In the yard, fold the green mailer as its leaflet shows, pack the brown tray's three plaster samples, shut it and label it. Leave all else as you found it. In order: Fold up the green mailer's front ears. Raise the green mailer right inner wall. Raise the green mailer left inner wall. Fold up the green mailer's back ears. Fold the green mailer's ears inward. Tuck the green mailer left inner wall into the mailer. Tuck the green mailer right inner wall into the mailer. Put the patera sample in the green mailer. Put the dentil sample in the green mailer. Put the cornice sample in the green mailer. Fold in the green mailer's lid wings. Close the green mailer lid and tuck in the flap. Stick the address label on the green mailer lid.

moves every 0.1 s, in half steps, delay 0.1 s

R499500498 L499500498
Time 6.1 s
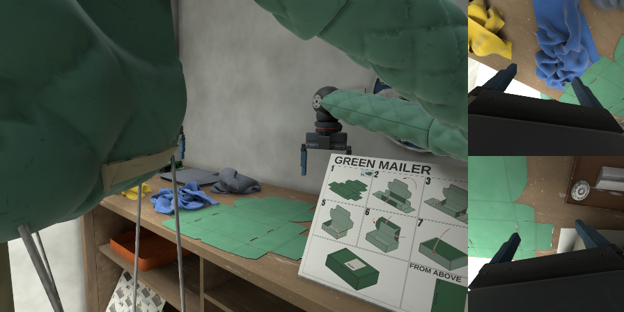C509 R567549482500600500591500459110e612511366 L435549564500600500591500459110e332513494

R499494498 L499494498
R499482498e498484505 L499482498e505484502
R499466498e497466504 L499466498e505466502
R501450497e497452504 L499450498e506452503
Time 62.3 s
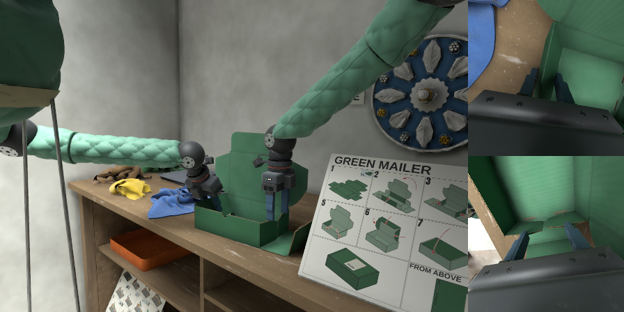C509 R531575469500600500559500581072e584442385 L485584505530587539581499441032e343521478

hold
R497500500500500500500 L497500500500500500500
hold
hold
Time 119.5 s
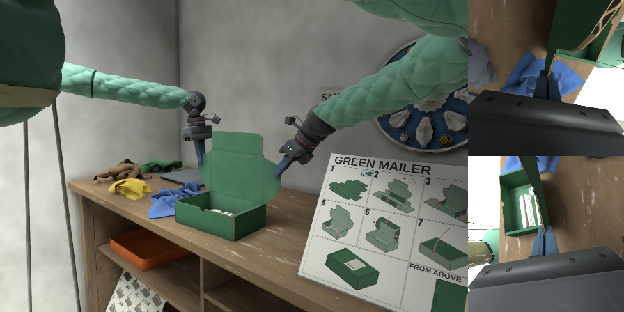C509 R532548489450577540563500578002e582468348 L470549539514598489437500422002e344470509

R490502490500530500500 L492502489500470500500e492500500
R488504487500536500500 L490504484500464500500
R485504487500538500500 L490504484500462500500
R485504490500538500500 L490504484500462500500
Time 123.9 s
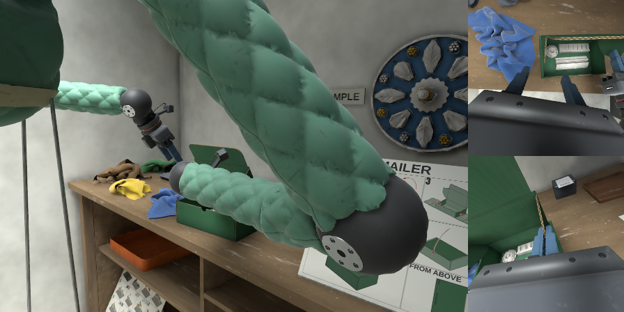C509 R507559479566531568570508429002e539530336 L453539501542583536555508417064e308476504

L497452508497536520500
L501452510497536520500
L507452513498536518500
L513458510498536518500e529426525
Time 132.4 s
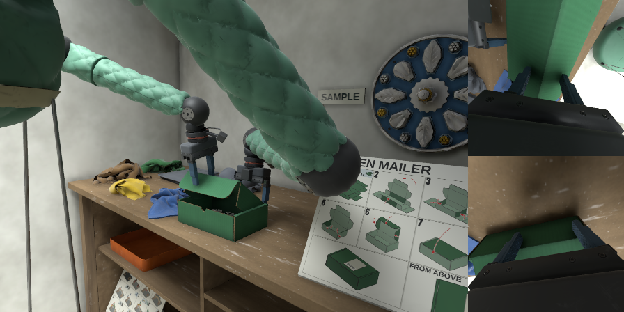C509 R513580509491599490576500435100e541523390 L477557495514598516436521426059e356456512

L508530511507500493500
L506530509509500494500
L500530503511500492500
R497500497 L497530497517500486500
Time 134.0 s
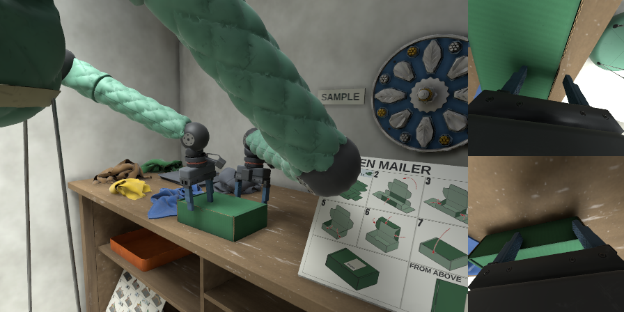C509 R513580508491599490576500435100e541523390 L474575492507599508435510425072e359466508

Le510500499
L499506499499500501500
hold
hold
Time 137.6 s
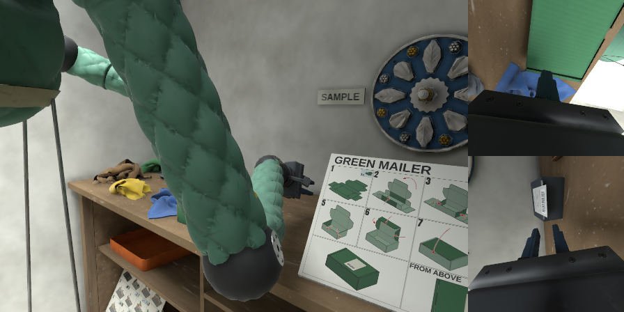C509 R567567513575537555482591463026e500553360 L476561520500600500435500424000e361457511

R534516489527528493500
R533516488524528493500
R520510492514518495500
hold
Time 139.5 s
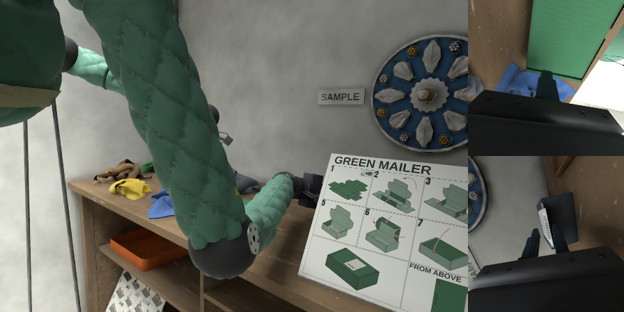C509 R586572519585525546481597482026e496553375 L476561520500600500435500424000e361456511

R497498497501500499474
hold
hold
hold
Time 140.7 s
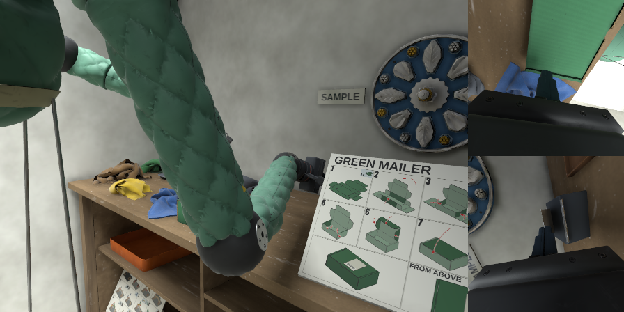C509 R584554517582535544474593475000e500552374 L476561520500600500435500424000e361457511

R413452464500496500500e468516464
R399470459501496499500e457520455
R395492457501496499500e450522451
R393500458501494499500e446520450
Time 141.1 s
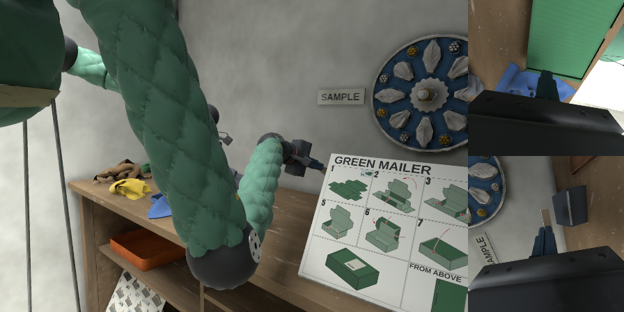C509 R567546510581535546474593474000e492556364 L476561520500600500435500424000e361457511

R395506460503494497500e443518449
R390510458503496497500e440516449
R390514461501496499500e441514451 L496500499
R393514464501494499500e441510454
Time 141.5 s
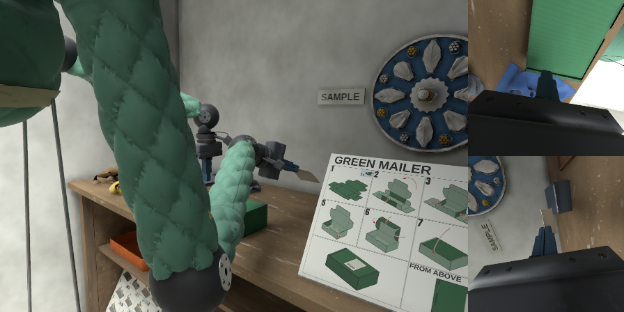C509 R545548502580534550476594475000e480559352 L476561520500600500435500424000e361457511

R392516465e440508455
R393516467501496499500e439506459
R394518468e436506465 L499500499
R389520468e428506469
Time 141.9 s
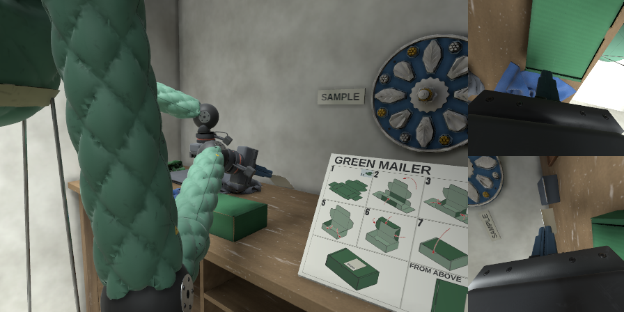C509 R520552494578533553477594474000e466560342 L476561520500600500435500424000e361457511

R390518475e430504476
R391516480e432500482
R387514484e430498487
R394512491e435498496
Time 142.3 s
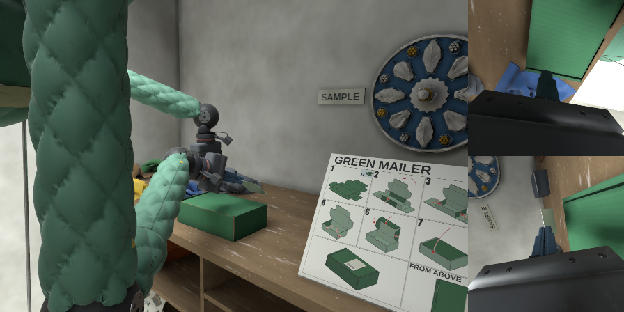C509 R500555490578533553477594474000e452561337 L476561520500600500435500424000e361457511

R432508496
hold
hold
R501500499
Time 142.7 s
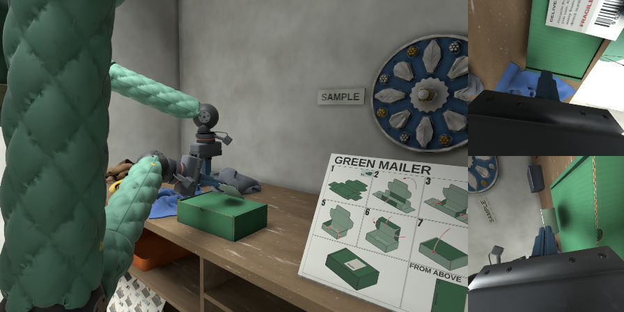C509 R488556490578533553478594474000e446560337 L476561520500600500435500424000e361457511

hold
hold
R499514499500500497500 L527498476
R497528497500502497500 L556496454
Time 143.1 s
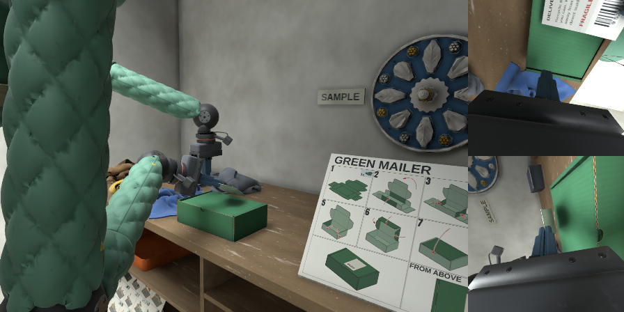C509 R488556490578533553478594474000e446560336 L476561520500600500435500424000e362457510

R494538494 L575498439
R493538490e502500493 L575502442e573510477
R492540489e506500489 L576506441e577512473
R492538489e503498492 L569510447e570516472
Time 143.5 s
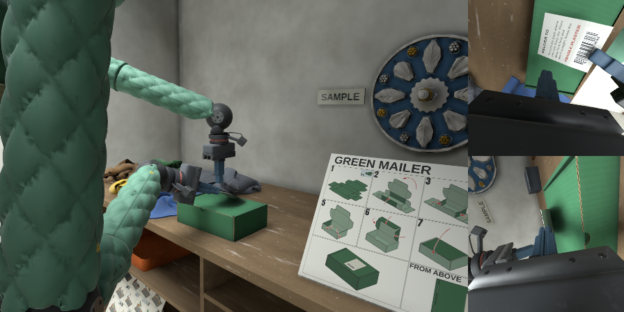C509 R487564489579532552479594475000e446560334 L492561508500600500435500424000e377459506

R493526493 L545540463e550532471
L514566486e527542476
R497502500 L497566497
L497540500
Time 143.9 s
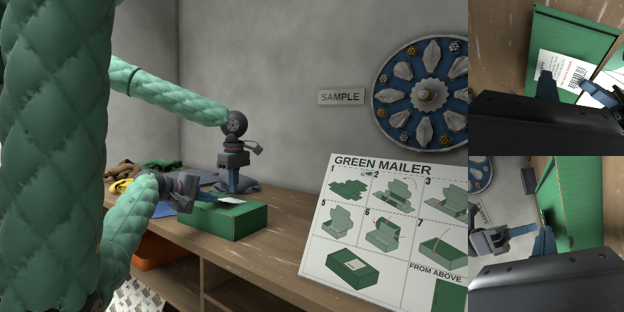C509 R487568488579532552478594474000e446560333 L499571502500600500435500424000e384466501

L499516499
hold
hold
R499494499500500500513
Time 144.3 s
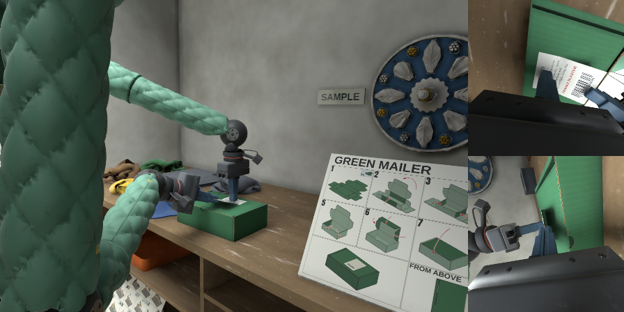C509 R487568488579532552478594475000e446560333 L499574502500600501435500424000e385467500

R499490499
hold
R493496493
R471488478
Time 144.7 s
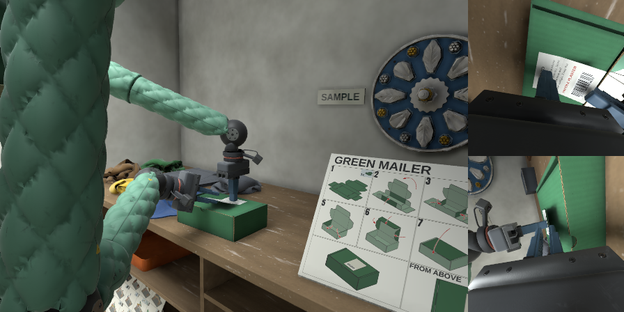C509 R487567488579532552478594474013e446560333 L499574502500600501435500424000e385467500

R447476462500500500527
R437462452e464490463
R440452447e468488458 L499506499
R464436448e487490463
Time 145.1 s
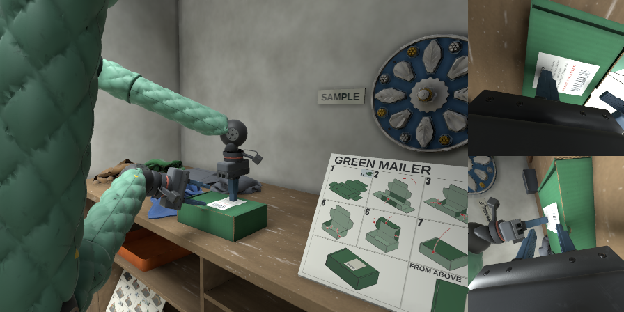C509 R476561480579533552478594474040e439558325 L499574502500600501435501424000e385467500

R483424450e512494469 L499508499
R498418452e517496475
R501420455e506494477 L497506497
R503450472 L493494493
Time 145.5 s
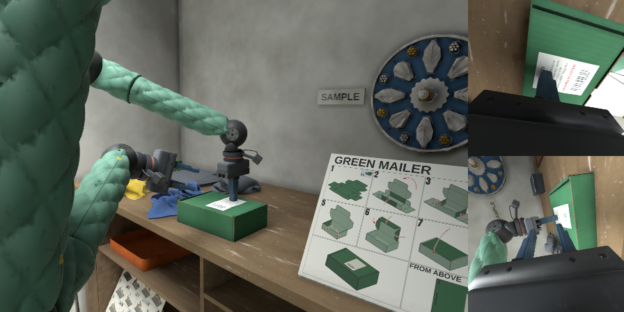C509 R473545470579533552478594474040e440556318 L499574502500600501435501424000e385467500

R500482489 L486482483
L472484468
L461494457
L471510467
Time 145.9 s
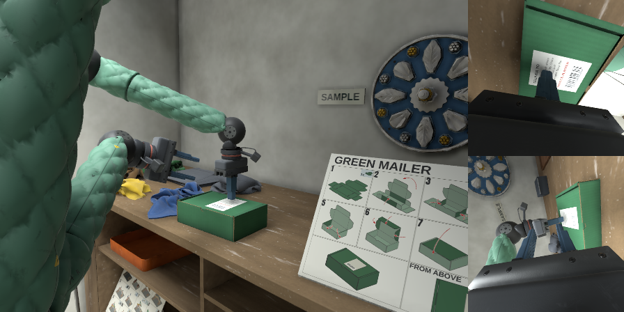C509 R473541467579533552478594474040e440556317 L496572498500600501435501424000e380466503

L489518486
L497520497
L499514499
Le504498499
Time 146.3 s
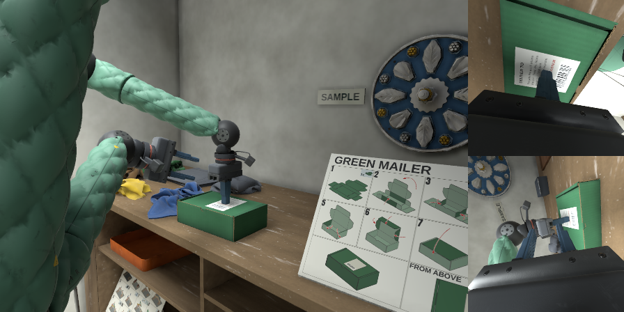C509 R473541467579532552478594474040e440556318 L493574495500600500435501424000e379468502

hold
L493494493
L486484486
L472484468
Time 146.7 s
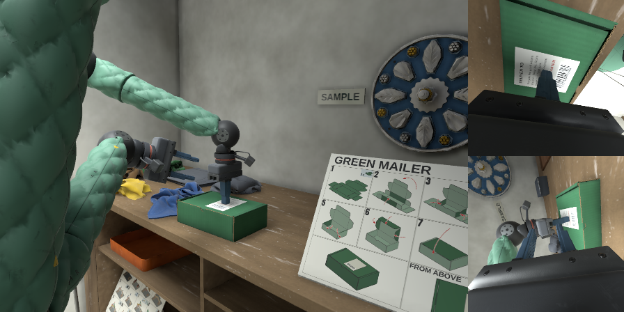C509 R473541467579532552478594474040e440556318 L493573494500600501435501424000e378466503

L461494457
L471510467
L489518486
L499518499
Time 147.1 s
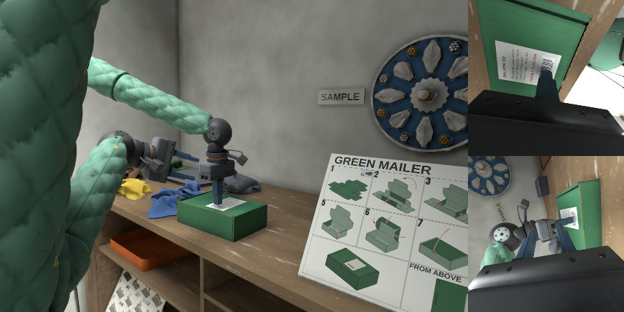C509 R473541467579532552478594474040e440556318 L487573488500600501435501424000e374466504

L500514500
hold
hold
hold
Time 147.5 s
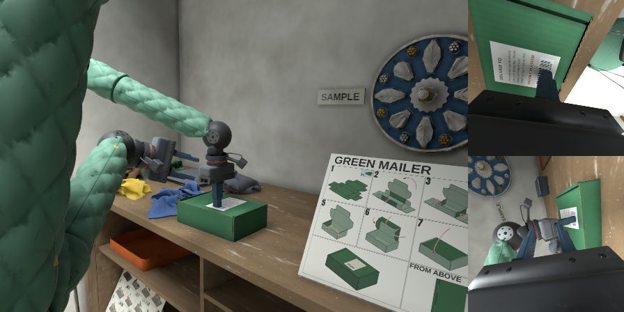C509 R473541467579532552478594474040e440556318 L487574488500600500435501424000e374467504

hold
hold
L493474501500500500540e494480508
L484438504500500500540e480456519
L467422512500500500540e461448526
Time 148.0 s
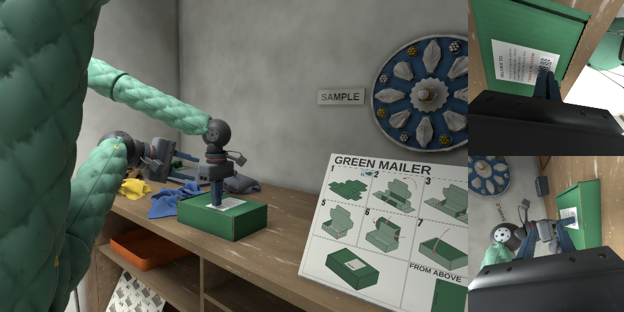C509 R473541467579533552478594474040e440556318 L486568489500600501435501424025e372462506

L447430517500500500525e443452527
L434440524e432456527
L430442526e429458524
L430446526e426458521
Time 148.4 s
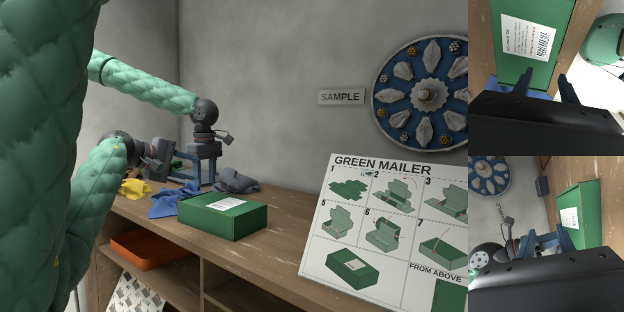C509 R473541467579532552478594474040e440556318 L474555493500600501435501424050e359452512

L436450523
L459468515
hold
hold
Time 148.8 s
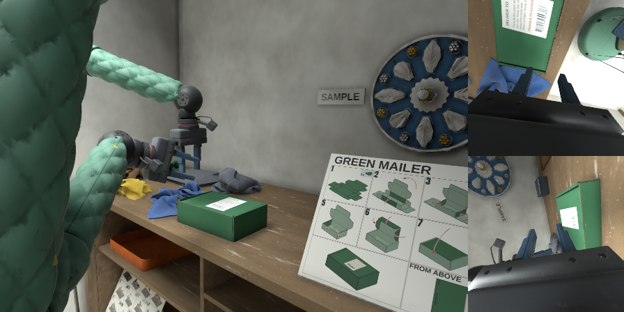C509 R473541467579532552478594474040e440556317 L465548497501600500435501424050e349447514

hold
hold
hold
hold
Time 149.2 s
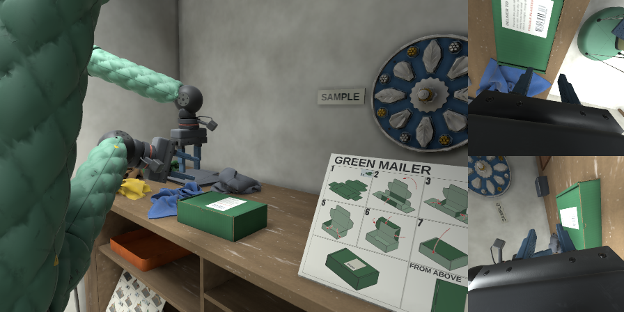C509 R473541467579532552478594474040e440556318 L465548497500600500435500424050e350447514

hold
hold
hold
hold
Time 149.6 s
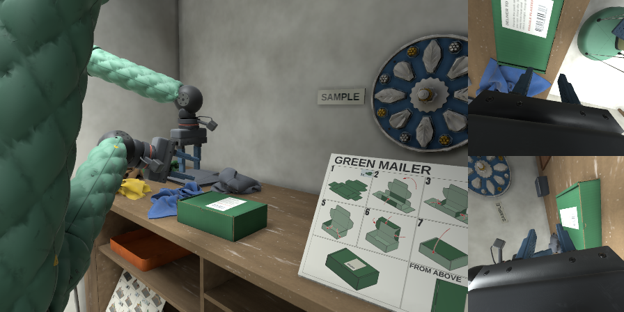C509 R473541467579532552478594474040e440556318 L465548497500600500435500424050e350447514

hold
hold
hold
hold
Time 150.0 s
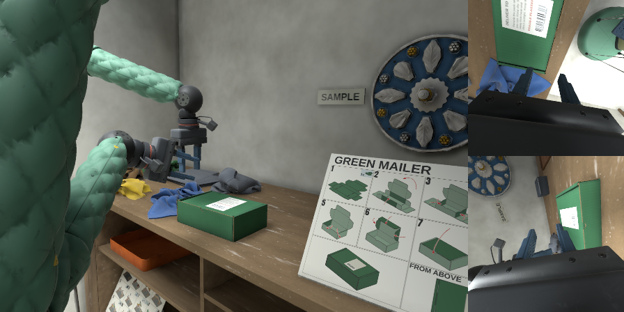C509 R473541467579532552478594474040e440556318 L465548497500600500435500424050e350447514

done
